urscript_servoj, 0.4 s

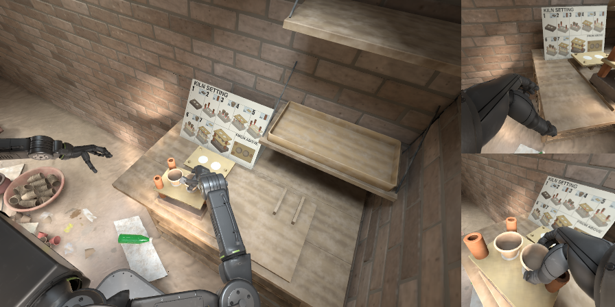R joints 69 57 -67 107 86 -52 36, 525 -131 170, -18 46 -87, 94 35 0, 48, tips 13 8 104, 18 70 105, 3 68 106, -11 63 103, -23 64 92. L joints 77 90 -95 131 61 -31 78, 435 250 121, 6 -60 -79, -98 -19 7, 75, tips 13 5 105, 18 -83 105, 3 -83 105, -11 -84 103, -23 -81 90. Torso joints 660. Base. Camera 171 -450 897, 58 28 -77, 49 -87 5
servoj([1.1981, 0.9874, -1.1658, 1.8758, 1.5029, -0.9159, 0.6243]) # right
rq_move(103) # right
set_thumb([0.013, 0.008, 0.104]) # right
set_index([0.018, 0.070, 0.105]) # right
set_middle([0.003, 0.068, 0.106]) # right
set_ring([-0.011, 0.063, 0.103]) # right
set_little([-0.023, 0.064, 0.092]) # right
servoj([1.3501, 1.5730, -1.6522, 2.2886, 1.0611, -0.5444, 1.3669]) # left
rq_move(17) # left
set_thumb([0.013, 0.005, 0.105]) # left
set_index([0.018, -0.083, 0.105]) # left
set_middle([0.003, -0.083, 0.105]) # left
set_ring([-0.011, -0.084, 0.103]) # left
set_little([-0.023, -0.081, 0.090]) # left
set_torso([0.660])
set_base([0.000, 0.000, 0.0000])

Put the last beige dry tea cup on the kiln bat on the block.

servoj([1.1902, 0.9904, -1.1681, 1.8820, 1.4965, -0.9089, 0.6272]) # right
rq_move(113) # right
set_thumb([0.013, 0.011, 0.104]) # right
set_index([0.018, 0.068, 0.105]) # right
set_middle([0.003, 0.067, 0.105]) # right
set_ring([-0.011, 0.063, 0.102]) # right
set_little([-0.023, 0.065, 0.092]) # right
rq_move(18) # left
set_thumb([0.012, 0.004, 0.105]) # left
set_middle([0.004, -0.083, 0.105]) # left
set_ring([-0.011, -0.084, 0.102]) # left
set_little([-0.024, -0.083, 0.088]) # left
set_base([0.000, 0.000, 0.0001])
